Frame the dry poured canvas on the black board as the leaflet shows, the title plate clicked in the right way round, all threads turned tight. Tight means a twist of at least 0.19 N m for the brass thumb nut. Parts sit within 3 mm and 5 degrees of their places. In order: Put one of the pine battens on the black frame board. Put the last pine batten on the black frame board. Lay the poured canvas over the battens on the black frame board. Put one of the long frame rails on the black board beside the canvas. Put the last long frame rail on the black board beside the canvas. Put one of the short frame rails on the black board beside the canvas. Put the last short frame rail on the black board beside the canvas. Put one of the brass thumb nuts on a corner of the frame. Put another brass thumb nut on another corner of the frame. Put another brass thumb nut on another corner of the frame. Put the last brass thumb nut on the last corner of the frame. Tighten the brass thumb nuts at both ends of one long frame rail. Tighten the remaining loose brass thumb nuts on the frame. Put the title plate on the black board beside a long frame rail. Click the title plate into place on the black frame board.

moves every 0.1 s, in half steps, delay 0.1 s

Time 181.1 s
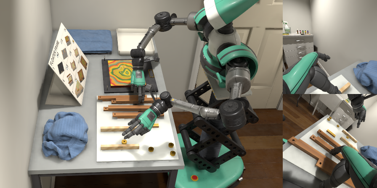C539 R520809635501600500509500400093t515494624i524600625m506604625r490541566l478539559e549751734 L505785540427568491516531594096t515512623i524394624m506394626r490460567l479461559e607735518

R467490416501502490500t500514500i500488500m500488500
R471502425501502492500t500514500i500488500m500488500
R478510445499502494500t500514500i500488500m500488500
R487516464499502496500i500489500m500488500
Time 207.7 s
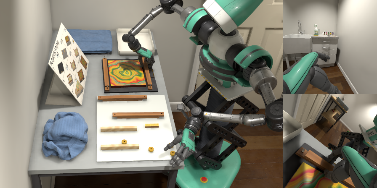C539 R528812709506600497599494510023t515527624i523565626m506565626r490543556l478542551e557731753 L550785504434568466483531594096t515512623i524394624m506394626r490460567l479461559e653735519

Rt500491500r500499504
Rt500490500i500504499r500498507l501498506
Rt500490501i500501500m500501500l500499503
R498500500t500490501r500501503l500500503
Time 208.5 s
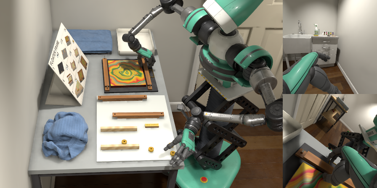C539 R528812709506600497599494510040t515517624i523572625m506572625r490541565l478540558e557730753 L550785504434568466483531594096t515512623i524394624m506394626r490460567l479461559e653735519

Rt500498501
Rt500499501
Rl500499501
Rt500500501
R497488496502502498500t500501500
R494464487500504500500
R487454469499510504500t500503499
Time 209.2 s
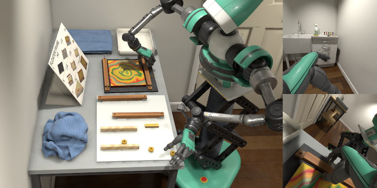C539 R528811708506600497599494509039t515518625i523572625m506572625r490540566l479539559e557730753 L550785504434568466483531594096t515512623i524394624m506394626r490460567l479461559e653735519

R483462454500522512500t500504499
R480476444498528516500
R478484445496530517500
R478490447494532515500
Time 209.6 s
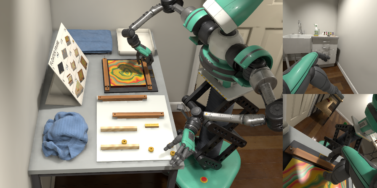C539 R524803698496600496600504493035t515522624i523572625m506572625r490540566l478539560e557730753 L550785504434568466483531594096t515512623i524394624m506394626r490460567l479461559e653735519

R478492447494534515500
R478494447494534513500
R478496447494532511500
R478496449493532509500
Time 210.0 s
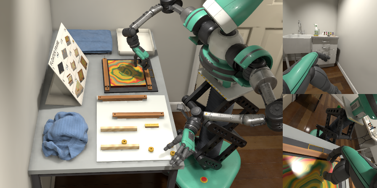C539 R519801688486599495595512470035t515522624i523572625m506572625r490540566l478539560e556730752 L550785504434568466483531594096t515512623i524394624m506394626r490460567l479461559e653735519

R478496449493534507500
R478498449493534505500
R478498447492534503500
R478500447494536501500
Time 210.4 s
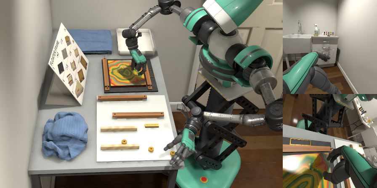C539 R513800675479598495582515444035t515522624i523572625m506572625r490540566l478539560e553731750 L550785504434568466483531594096t515512623i524394624m506394626r490460567l479461559e653735519

R476500447493536497500
R476500449493534495500e475506481
R476500449495532493500
R474500449497532490500
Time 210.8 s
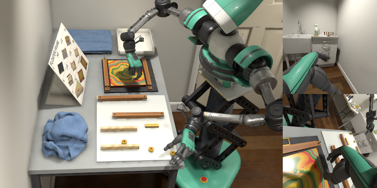C539 R508801663481598496565510424035t515522624i523572625m506572625r490540566l479539560e548734747 L550785504434568466483531594096t515512623i524394624m506394626r490460567l479461559e653735519

R476502449496532486500
R476502449498532486500
R476504449500532486500
R474506447500532484500
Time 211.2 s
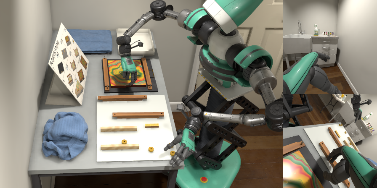C539 R503801652491600499545503411035t515522624i523572625m506572625r490540566l479539560e542737740 L550785504434568466483531594096t515512623i524394624m506394626r490460567l479461559e653735519

R474506447500532484500
R474510447502530484500
R472514446504530483500
R477520451502526486500
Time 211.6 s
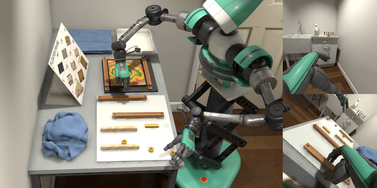C539 R498803640504600501523500403035t515522624i523572625m506572625r490540566l478539560e535740732 L550785504434568466483531594096t515512623i524394624m506394626r490460567l479461559e653735519

R485530466501516492500
R491528483501508496500
R497514494
hold
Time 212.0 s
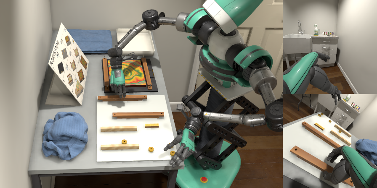C539 R495809633511599502512500401035t515522624i523572625m506572625r490540566l479539560e531744724 L549785504434568466483531594096t515512623i524394624m506394626r490460567l479461559e653735519

hold
hold
R504504499
R506508497498500500500e500496500
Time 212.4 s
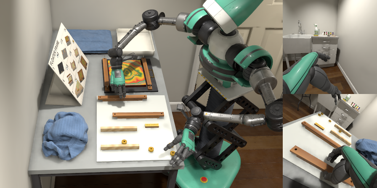C539 R495809633511599501512500401035t515522624i523572625m506572625r490540566l478539560e531744724 L550785504434568466483531594096t515512623i524394624m506394626r490460567l479461559e653735519

R504514497
R502516500
R502520500
R500518500
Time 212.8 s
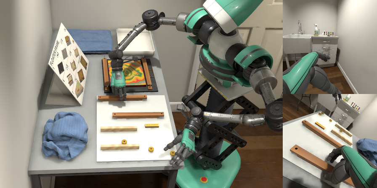C539 R496812633511599501512499401035t515522624i523572625m506572625r490540566l479539560e531744723 L550785504434568466483531594096t515512623i524394624m506394626r490460567l479461559e653735519

R500510500
R500502500
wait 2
Rt500504500i500495500m500495500
hold
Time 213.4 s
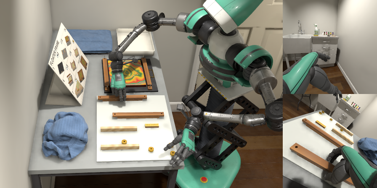C539 R496814633511599500512499401035t515522624i523572625m506572625r490540566l479539560e531745723 L550785504434568466483531594096t515512623i524394624m506394626r490460567l479461559e653735519

Rt500504500i500495500m500495500
Rt499504500i500495500m500495500
Rt499504500i500495500m500495500
Rt500504500i500495500m500495500
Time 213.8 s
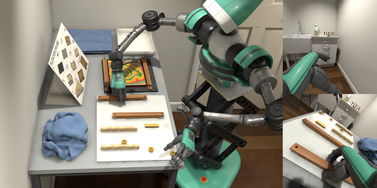C539 R496814633511599500512499401025t516526624i523566625m506566625r490540566l479539560e531745723 L550785504434568466483531594096t515512623i524394624m506394626r490460567l479461559e653735519

Rt500503499i500499499m500499499
Rt501508498i500497499m500497499r500500498l500500499
Rt501514496i499495498m500495497r500500497l501500497
Rt501514496i499493498m499494497
Rt501514496i499492498m499493497r500500497l501501497
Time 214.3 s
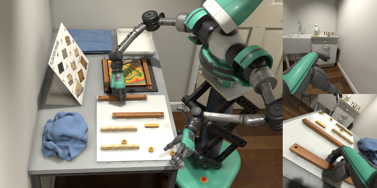C539 R496814633511599501512499401020t515528624i524563625m507564625r490540564l479539558e531745723 L550785504434568466483531594096t515512623i524394624m506394626r490460567l479461559e653735519

Rr500500497
Rl501501498
Rr500500497l500500498
hold
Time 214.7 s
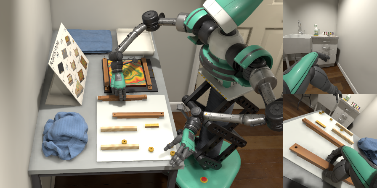C539 R496814633511599501512499401020t515529624i524563625m506563625r490540560l479540554e531745723 L550785504434568466483531594096t515512623i524394624m506394626r490460567l479461559e653735519

Rr500501497l500500498
hold
R500484502
R503456508r500501499l500501499
R510444527
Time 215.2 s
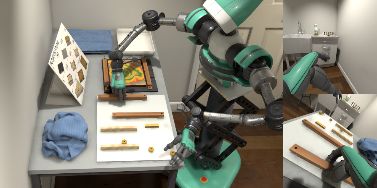C539 R496812633511599500512499401020t515529624i524563625m506563625r490541557l479540552e531745723 L549785504434568466483531594096t515512623i524394624m506394626r490460567l479461559e653735519

R521452558
R528470579t502514496r499501499l500501499
R530488581500498500500
R526504567
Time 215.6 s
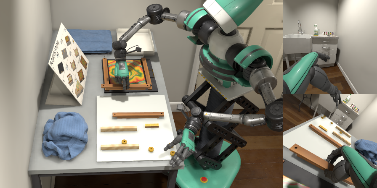C539 R501803646510599500512499401020t515529624i524563625m506563625r490542556l478541551e537740734 L550785504434567466483531594096t515512623i524394624m506394626r490460567l479461559e653735519

R517516548502498498500
R511518531
hold
hold
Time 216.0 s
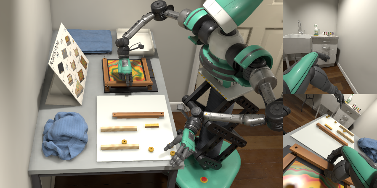C539 R504806655510599501513500401020t515529624i524563625m506563625r490542556l478542551e543738742 L550785504434568466483531594096t515512623i524394624m506394626r490460567l479461559e653735519

hold
hold
R500506500500500498500
R500510500499500496500
R502508500
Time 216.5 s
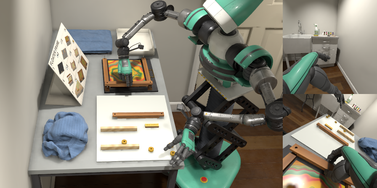C539 R504807656512599501513499401020t515529624i524563625m506563625r490542556l478542551e543738741 L550785504434568466483531594096t515512623i524394624m506394626r490460567l479461559e653735519

hold
hold
R500498500
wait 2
R498500500502502500500
R498502500
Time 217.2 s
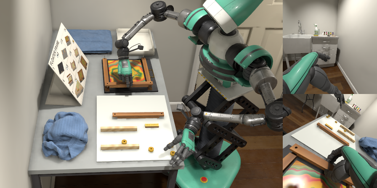C539 R504808655513599501513499401020t515529624i524563625m506563625r490542556l478542551e543738741 L550785504434568466483531594096t515512623i524394624m506394626r490460567l479461559e653735519

R500504500500500500500
R502504500
R502504500
R500506500496500499500
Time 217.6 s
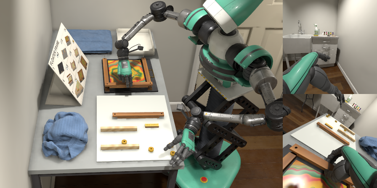C539 R504809655513599501512500401020t515529624i524563625m506563625r490542556l478542551e542739741 L550785504434568466483531594096t515512623i524394624m506394626r490460567l479461559e653735519

R500508500494500499500
R500510500
R500510500498500500500
R500508500
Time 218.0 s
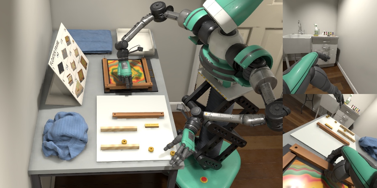C539 R504810655513599499512497401020t515529624i524563625m506563625r490542556l478542551e543739741 L550785504434568466483531594096t515512623i524394624m506394626r490460567l479461559e653735519

R500506500
hold
hold
hold
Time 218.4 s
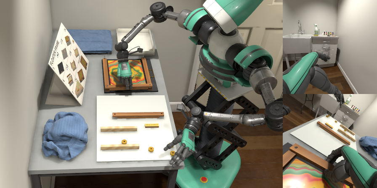C539 R504812655513599498512497401020t515529624i524563625m506563625r490542556l478542551e542740741 L550785504434568466483531594096t515512623i524394624m506394626r490460567l479461559e653735519

R500500500t501507498i499496499m500497499
Rt501500500i500499500m500499500
Rt500499500i500501500m500501500
Rt500499500i500502500m500502500
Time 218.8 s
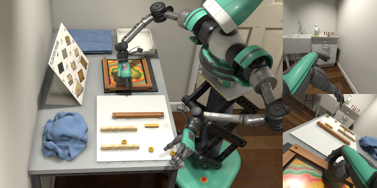C539 R504812655513599498512497401021t515528624i524564626m506564625r490542556l478542551e542740740 L550785504434568466483531594096t515512623i524394624m506394626r490460567l479461559e653735519

Rt500498500i500502500m500502500
Rt500497500i500503500m500503500
Rt500494500i500506500m500505500r500500503l501498502
Rt500493500m500505500r500499504l501497503
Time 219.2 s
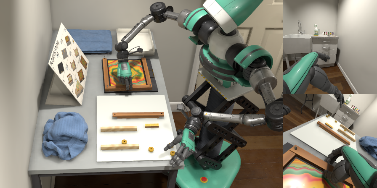C539 R504812655513599498512497401026t515526624i524567626m506567625r490542556l478542551e542740740 L550785504434568466483531594096t515512623i524394624m506394626r490460567l479461559e653735519

Rt500494500r501497504l500498505
Rt500495501r500499505l500499504
Rr500499505
Rr500500504l501500502
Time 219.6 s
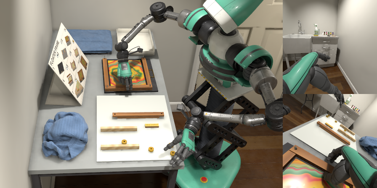C539 R504812655513599498512497401036t515520624i524571626m506571625r490540562l478539556e542740740 L550785504434568466483531594096t515512623i524394624m506394626r490460567l479461559e653735519

Rl501500502
Rr500500502
R500500500t500499500r500500501l500500502
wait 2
R503476490t499500500
R506454475
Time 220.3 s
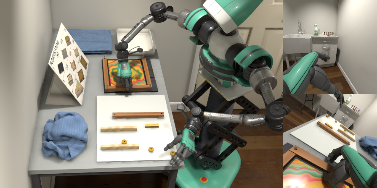C539 R504812655513599498512497401037t515520625i524571626m506571625r490540566l479539560e542740740 L550785504434568466483531594096t515512623i524394624m506394626r490460567l479461559e653735519

R513454448t500502500e484492484
R521470420500502500500t500503500e469500466
R523482406502502502500
R524492401502502502500
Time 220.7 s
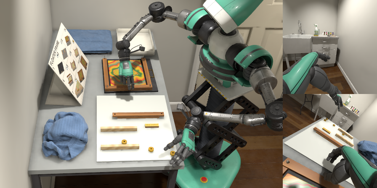C539 R507804644513599498512497401035t515521625i524571626m506571625r490540566l479539560e539739737 L550785504434567466483531594096t515512623i524394624m506394626r490460567l479461559e653735519

R522496402500502502500
R524500403500502502500
R525500405500502502500e466508432
R523502406500502502500e467504428
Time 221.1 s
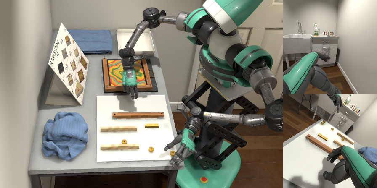C539 R511803626512599500511499401034t515522625i524571626m506571625r490540566l479539560e531742724 L550785504434568466483531594096t515512623i524394624m506394626r490460567l479461559e653735519

R522506414500502502500
R520514426500502502500
R511522448
R508530471
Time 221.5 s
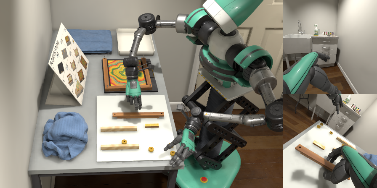C539 R517804604511599501509500400034t515522625i524571626m506571625r490540566l479539560e525744709 L550785504434568466483531594096t515512623i524394624m506394626r490460567l479461559e653735519

R504520489
hold
hold
R500500502
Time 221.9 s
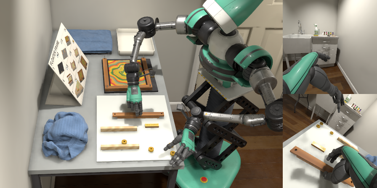C539 R518809600511599501509500400034t515522625i524571626m506571625r490540566l479539560e524746705 L550785504434568466483531594096t515512623i524394624m506394626r490460567l479461559e653735519

hold
R502504500502500500500
R504510497
R502514498
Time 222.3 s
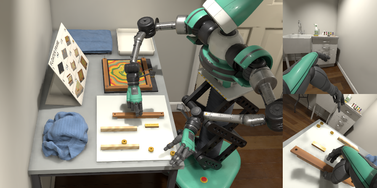C539 R518809600511599501509500400034t515522625i524571626m506571625r490540566l479539560e524746705 L550785504434568466483531594096t515512623i524394624m506394626r490460567l479461559e653735519

R500518500
R500520500
R500520500
hold
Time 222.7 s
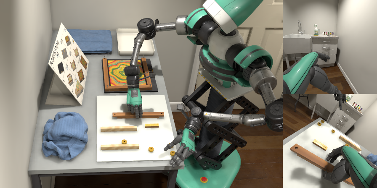C539 R518813600511599501509500400034t515522625i524571626m506571625r490540566l479539560e525748704 L550785504434568466483531594096t515512623i524394624m506394626r490460567l479461559e653735519

R500502500
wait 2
Rt500505500i500494500m500495500
hold
Rt500505500i500493500m500495500
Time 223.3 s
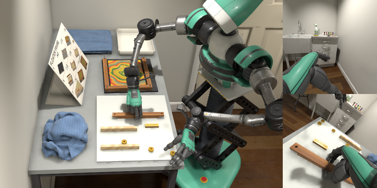C539 R518814600511599501509500400029t515525625i524568626m506569625r490540566l479539560e525749704 L550785504434568466483531594096t515512623i524394624m506394626r490460567l479461559e653735519

Rt500505500i500493500m500495500
Rt500505500i500498500m500495500
Rt500500499m500495500
Rt501505499i499495499m500499499
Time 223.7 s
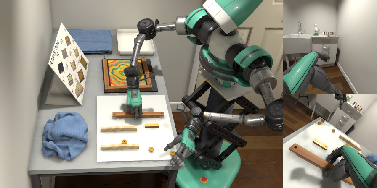C539 R518814600511599501509500400022t515528625i524564626m506564626r490540566l479539560e525749704 L550785504434568466483531594096t515512623i524394624m506394626r490460567l479461559e653735519

Rt501510497i499492498m500497498r500500498l500501498
Rt501517495i499491497m500495497r500500497l501500497
Ri499491497m500494497r500500497l501501497
Rr500500497l501501497
Rt502515496r500500497
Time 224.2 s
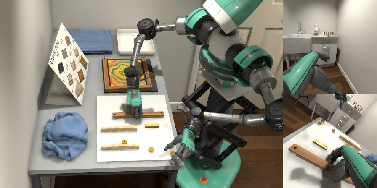C539 R518814600511599501509500400019t515529624i524562626m506563625r490540563l479539557e525749704 L550785504434568466483531594096t515512623i524394624m506394626r490460567l479461559e653735519

Rr500500497l500500498
Rr500500497l500500498
hold
Rr500501497l500501498
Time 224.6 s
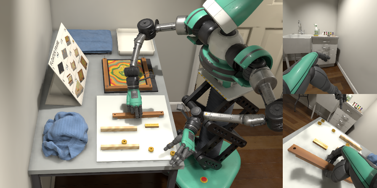C539 R518814600511599501509500400019t514529624i524562626m507563625r490540559l479540554e525749704 L550785504434568466483531594096t515512623i524394624m506394626r490460567l479461559e653735519

hold
R500482502
R500454502r499501499l500501499
R497434519e498466525
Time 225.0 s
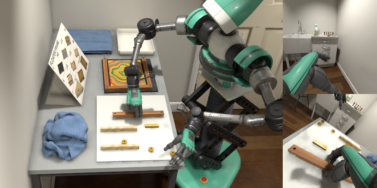C539 R518812600511599501509500400019t514529624i524562626m507563625r490541557l478541552e525748704 L549785504434568466483531594096t515512623i524394624m506394626r490460567l479461559e653735519

R491430550
R487444575t503516496r500501499
R485466591
R483484602
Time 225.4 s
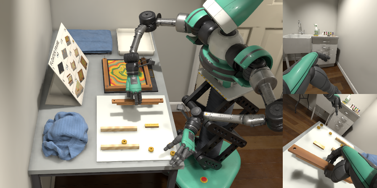C539 R516799612510599501509500400019t515529624i525562626m507563625r490542556l478542551e526742714 L550785504434568466483531594096t515512623i524394624m506394626r490460567l479461559e653735519

R483494604
R483498602
R483500602502498500500
R481500602
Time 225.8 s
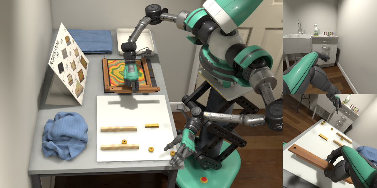C539 R512798631511599501509500400019t515529624i525562626m507563625r490542556l478542551e534739731 L550785504434568466483531594096t515512623i524394624m506394626r490460567l479461559e653735519

R481500604
R483500602500498498500
R483498602
R483498602
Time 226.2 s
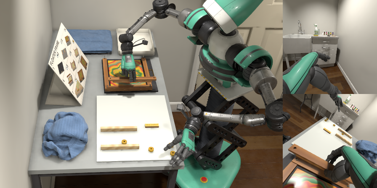C539 R508798656511599501511500401019t515529624i525562626m507563625r490542556l478542551e545735744 L550785504434568466483531594096t515512623i524394624m506394626r490460567l479461559e653735519

R483500602
R483500602
R483498602502498500500
R483500602
